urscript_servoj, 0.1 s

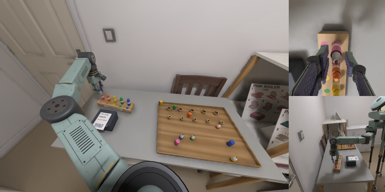R joints -65 98 85 53 87 99 110, 750 411 124, 0 0 -100, 99 -16 0, 30. Torso joints 605. Base. Camera 239 11 581, 73 10 -67, 13 -99 0
servoj([-1.1346, 1.7053, 1.4853, 0.9307, 1.5136, 1.7206, 1.9221])
rq_move(191)
set_torso([0.605])
set_base([0.000, 0.000, 0.0000])

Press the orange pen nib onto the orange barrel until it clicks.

servoj([-1.1246, 1.7356, 1.4736, 0.9090, 1.4999, 1.7490, 1.9293])
